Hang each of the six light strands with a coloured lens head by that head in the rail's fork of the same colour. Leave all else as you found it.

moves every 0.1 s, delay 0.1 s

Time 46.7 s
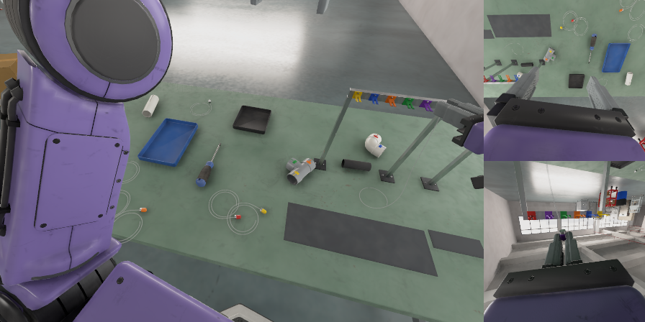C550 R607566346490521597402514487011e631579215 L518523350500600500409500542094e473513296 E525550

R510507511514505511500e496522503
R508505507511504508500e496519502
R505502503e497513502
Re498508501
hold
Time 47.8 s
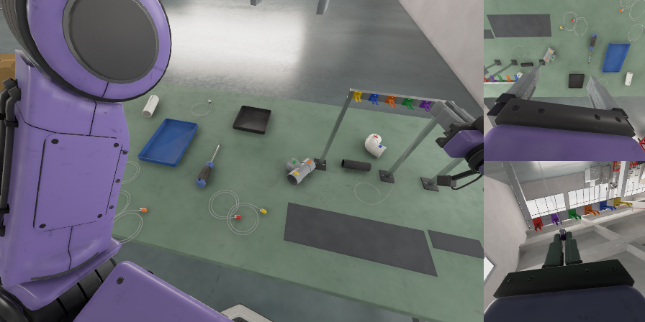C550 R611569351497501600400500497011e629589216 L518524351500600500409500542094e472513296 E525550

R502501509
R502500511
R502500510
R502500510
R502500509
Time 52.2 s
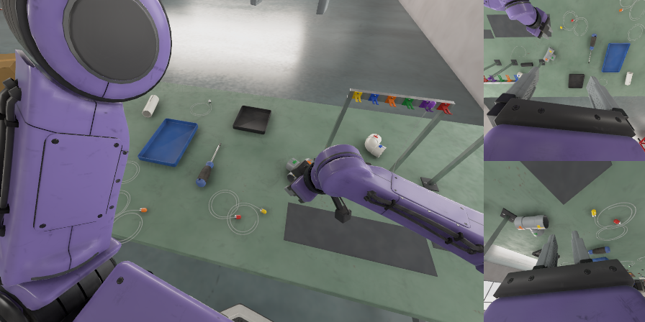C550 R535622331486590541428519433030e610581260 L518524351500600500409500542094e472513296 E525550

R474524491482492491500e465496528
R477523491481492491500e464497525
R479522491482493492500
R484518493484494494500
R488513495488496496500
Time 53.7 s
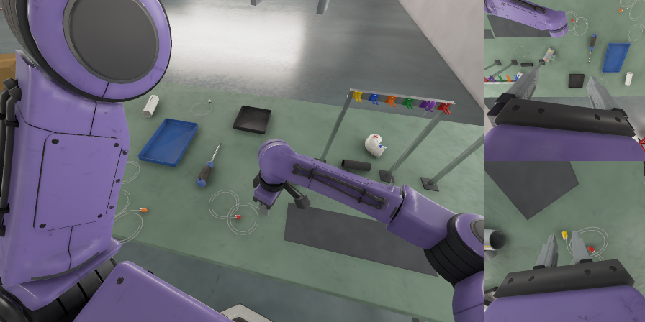C550 R520642326500600500444500417030e587582276 L518524351500600500409500542094e473513296 E525550

R500518500500500500500e498510499
R500514500e498509499
R500510500
R500505500500500500500
hold
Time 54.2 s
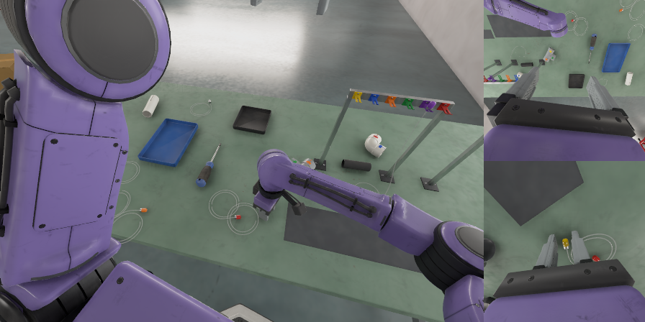C550 R520650326500600500444500417030e586587275 L518524350500600500409500542094e472513296 E525550

hold
R499500500500500500470
hold
hold
hold
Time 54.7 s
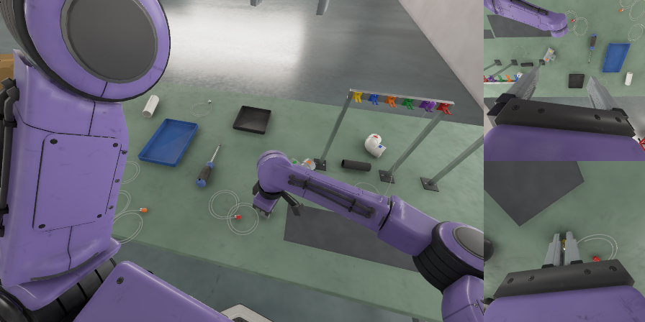C550 R520651326500600500444500417011e586587275 L518524351500600500409500542094e472513296 E525550

R500498499
R500492499
R501484500
R501471500e503485502
R500462500e503480502
R499460500e501478503
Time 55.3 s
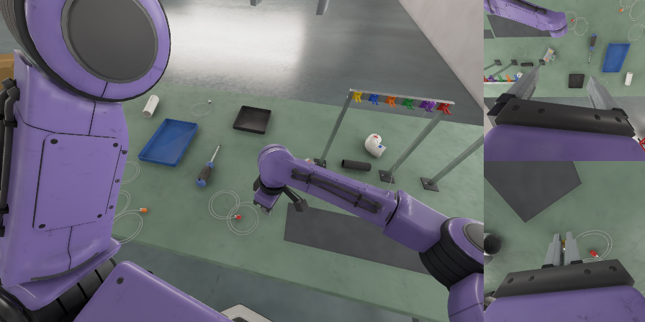C550 R520643326500600500443500417011e587584276 L518524351500600500409500542094e472513296 E525550

R499465500e501479502
R500479500e500487501
R500491500e501494500
Re500499500
R500500500
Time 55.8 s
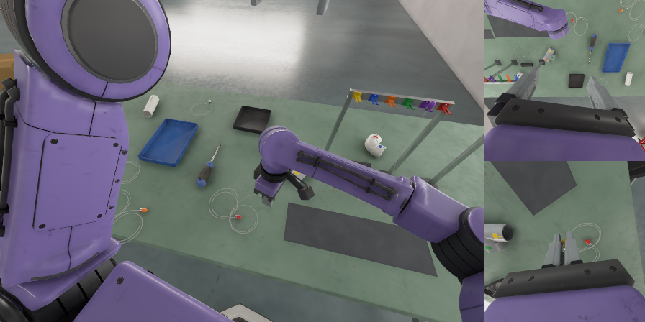C550 R520632326500600500444500417011e587576276 L518524351500600500409500542094e472513296 E525550

hold
R501498499
R504488498503498498500
R508475497506496496500e508483497
R513458494509494493500e511473495
R516447492510492491500e513465492
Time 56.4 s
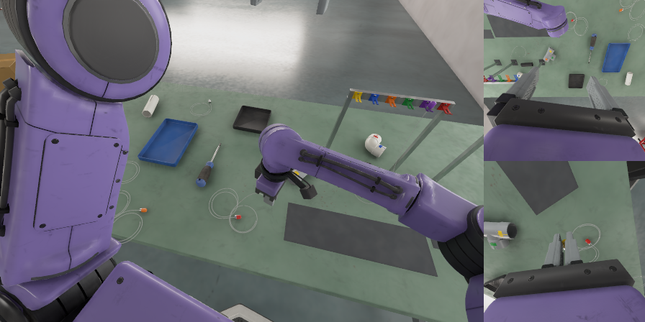C550 R521628326502600504446504416011e589573276 L518524351500600500409500542094e472513296 E525550

R519441491512491489500e512458490
R520440491512490488500e512458487
R522440491512490487500e511459485
R523440491511489486500e510460483
R523440492511489485500e509461481
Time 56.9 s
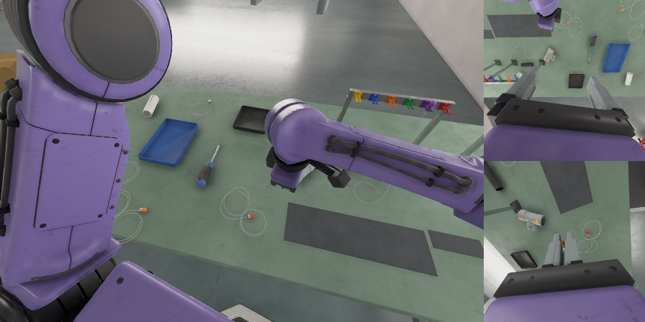C550 R530601322516596524461529413011e595556271 L518524350500600500409500542094e473513296 E525550

R524441492511489484500e508463479
R524443492510489484500e508467478
R524445492510489483500e508471477
R525447492509489483500e508475477
R525449492509490482500e509479478
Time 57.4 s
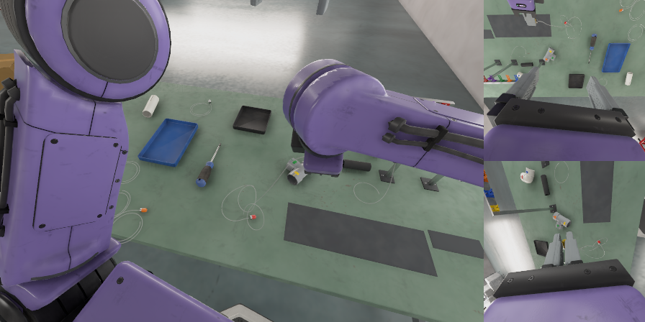C550 R541574318532584545487551415011e600540261 L518524351500600500409500542094e472513296 E525550

R525452492508490482500
R524455493507490482500
R523458493507490481500e509484475
R523460493506491481500e509484473
R523463493506491481500e510488474
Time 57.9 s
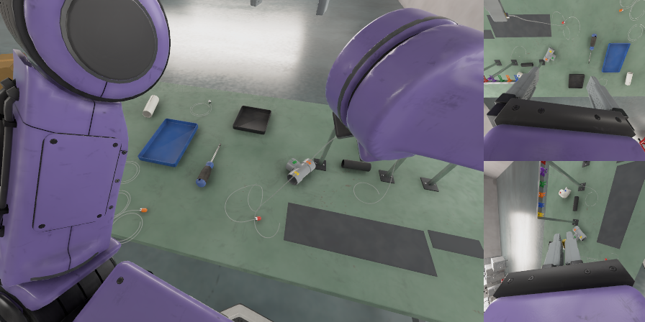C550 R552552315544566561517561423011e604532251 L518524351500600500409500542094e472513296 E525550

R522466493505491481500e512496479
R521470494505492480500e512499481
R521474496504492480500e512503484
R520478498504492480500e513509489
R518483501503492480500e515517497
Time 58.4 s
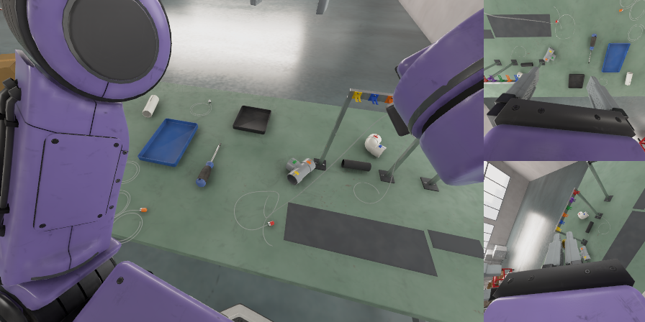C550 R563537312552544573547557432011e610529240 L518524351500600500409500542094e472513296 E525550

R517490505503493479500e515524503
R516496511503493479500
R515505519502493479500
R513514527501493479500
R511525536501494480500
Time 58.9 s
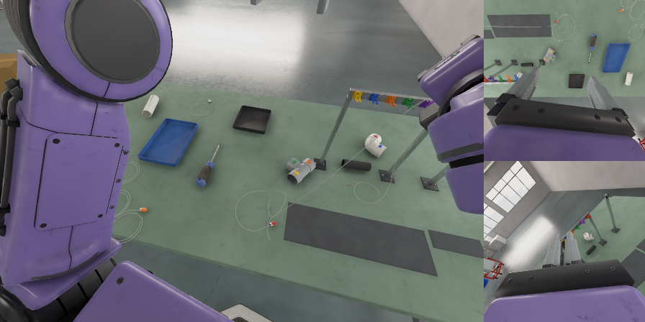C550 R571532315553523581571540442011e617541242 L518523351500600500409500542094e473513296 E525550

R508533543501494482500e506540515
R505538548500495484500e502533515
R502540549500495486500e498525514
R500541549500496487500e495517514
R499542548500496489500e493514515
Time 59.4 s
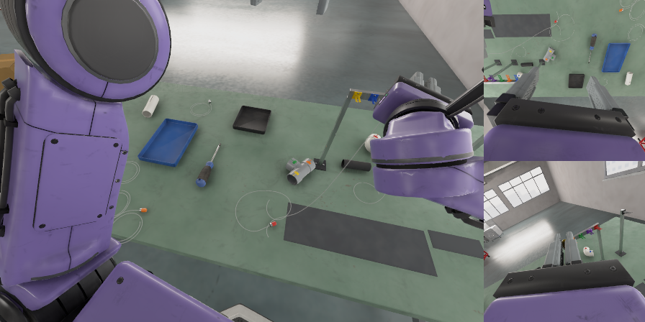C550 R574547335551508585584518448011e619557249 L518524351500600500409500542094e472513296 E525550

R497543547499496490500e490512517
R496542545499496491500e487511519
R495536537499497492500e488509517
R496528528499497494500e490507513
R496516515
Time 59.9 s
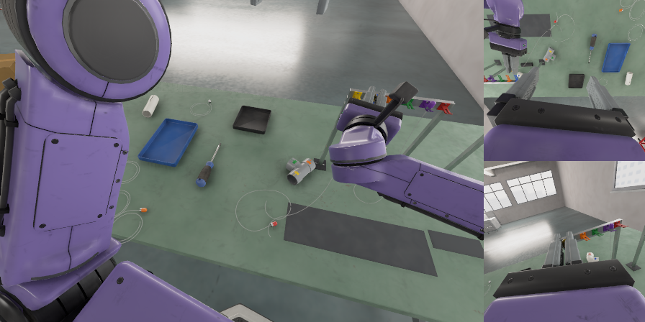C550 R574565356548500588588502452011e614563257 L518524350500600500409500542094e472513296 E525550

R498508506
hold
hold
hold
hold
R500501504
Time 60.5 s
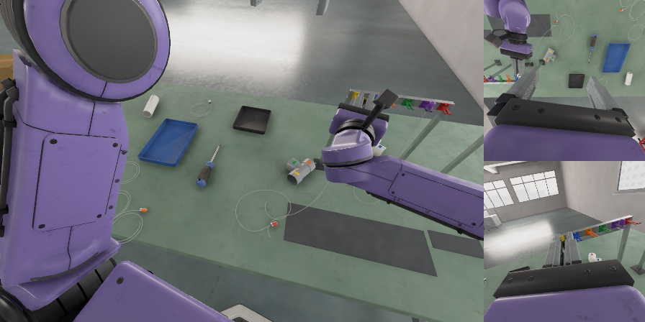C550 R573570360546500589589500454011e612564259 L518524351500600500409500542094e472513296 E525550

R500501507
R501501510
R502500510
R502500510
R502500510
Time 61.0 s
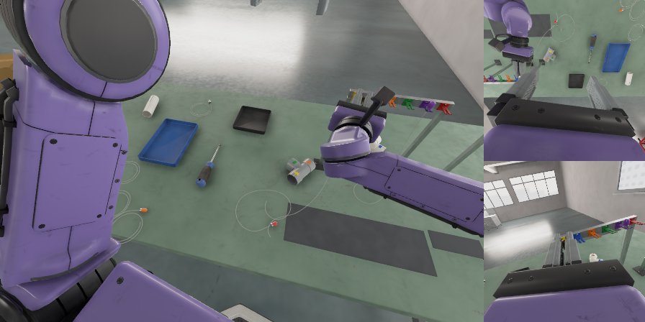C550 R573570363546500589589500454011e611564260 L518524351500600500409500542094e472513296 E525550

R503500509
R503501509
R502502507
R501503506
R500502503
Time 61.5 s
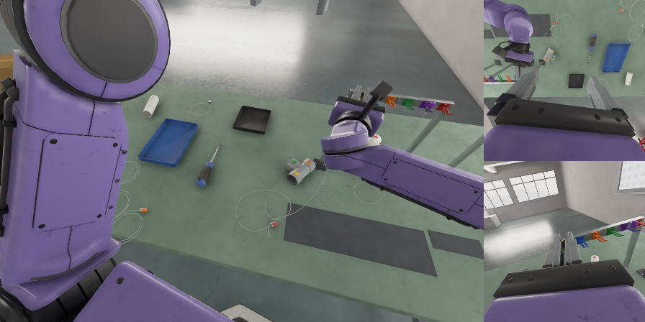C550 R574571368546500589589500454011e609563261 L518524351500600500409500542094e472513296 E525550

hold
R500500500
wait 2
R500501500
R500502500500500500511
hold
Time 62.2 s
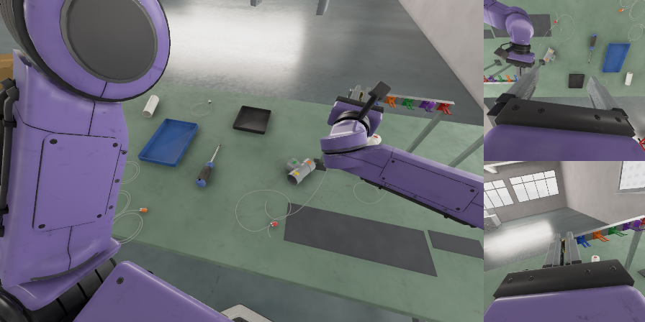C550 R574572368546500589589500454016e609563262 L518524351500600500409500542094e472513296 E525550

hold
hold
hold
hold
hold
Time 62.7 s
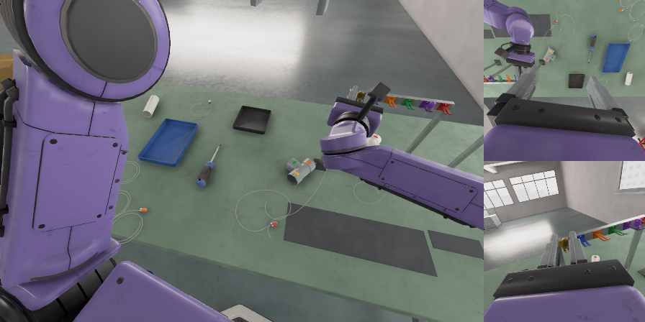C550 R574572368546500589589500454022e609563262 L518524351500600500409500542094e472513296 E525550

hold
hold
hold
hold
hold
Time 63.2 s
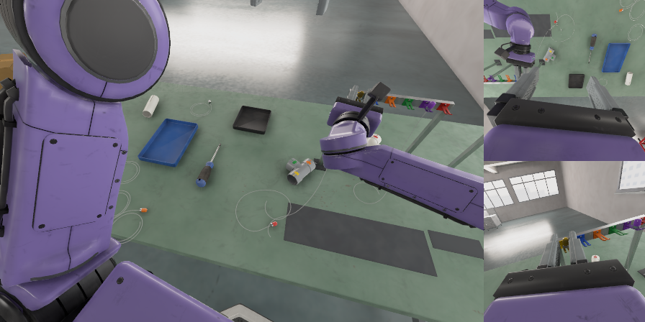C550 R574572368546500589589500454022e609563262 L518524351500600500409500542094e472513296 E525550

hold
hold
hold
R497498494
R493497487e502503498
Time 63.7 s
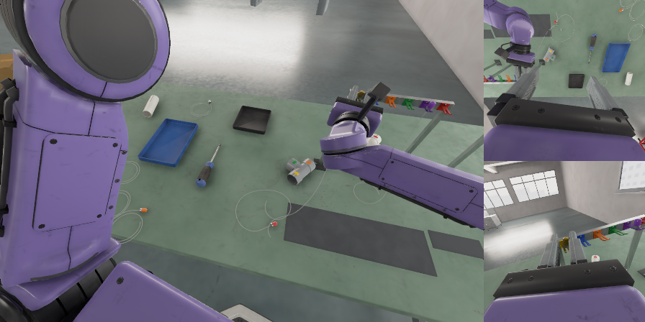C550 R574572368546500589589500454022e609563262 L518524351500600500409500542094e472513296 E525550

R488496476e505505496
R484498470499501501500e505507496
R484505471495502505500
R486513478490503510500
R487519482486504514500
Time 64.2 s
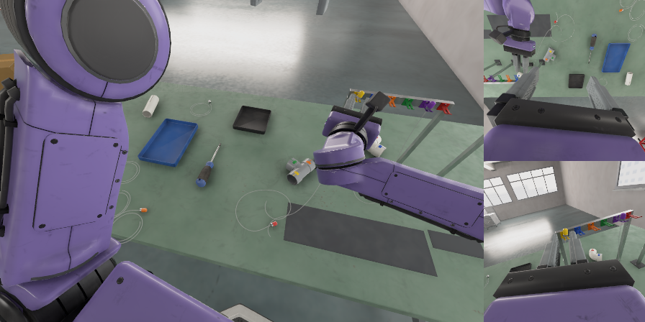C550 R568572357547505588588502453022e611565260 L518524351500600500409500542094e472513296 E525550

R487523483484504515500
R486524482484505516500e493511508
R486525482484506516500e491512508
R485526481485506516500e491511509
R485527481485506516500e491508508
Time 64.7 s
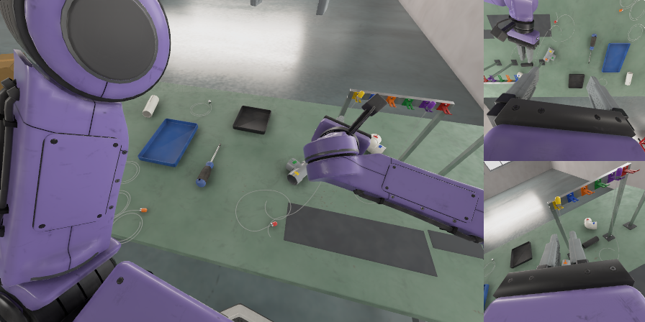C550 R562583349548538579583510445022e608569263 L518524351500600500409500542094e472513296 E525550

R484527481485507516500e491506508
R484528481485507516500
R483529481485507516500
R482530481485507516500
R481531481485508516500e493503506
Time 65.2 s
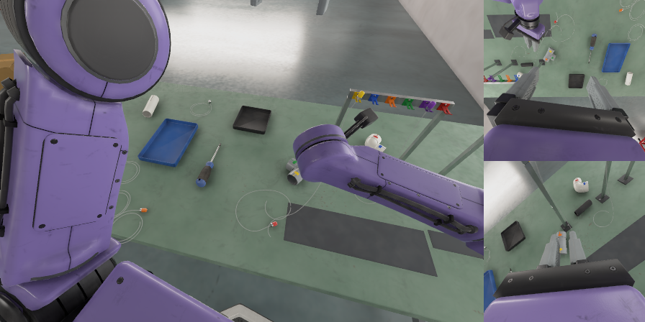C550 R555596340542567562573516433022e605572266 L518524351500600500409500542094e472513296 E525550

R480531481485508515500e493506505
R480533481485508515500e494508505
R479533481485508516500e494509504
R478534480485508516500e495511503
R477535480485508515500e493514504
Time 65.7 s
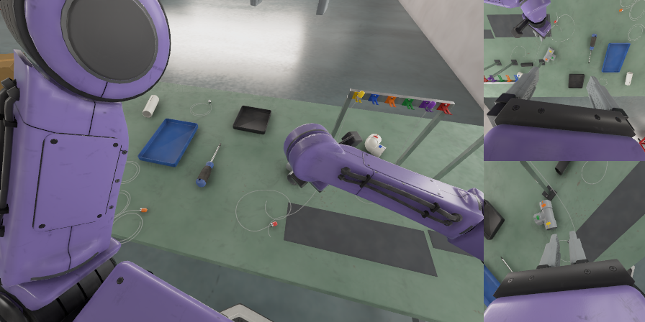C550 R545611331528588538559515421022e602574268 L518524351500600500409500542094e472513296 E525550

R475536481485508515500e492517504
R474537481485508515500e492520503
R473537481484509514500e490523503
R473537481484508513500
R476532485487506511500
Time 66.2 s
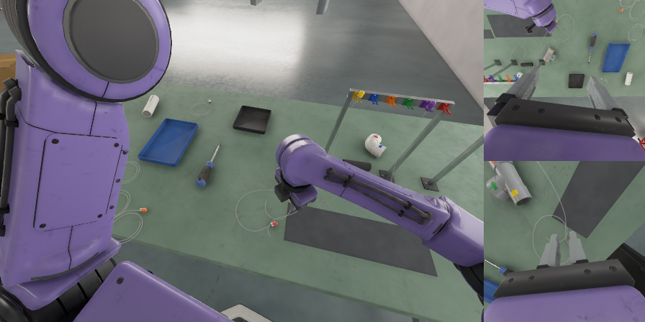C550 R533628322510599512545506411022e598582270 L518524351500600500409500542094e472513296 E525550

R481524489490504509500
R489514493
R496505497498501502500
R499501499
hold
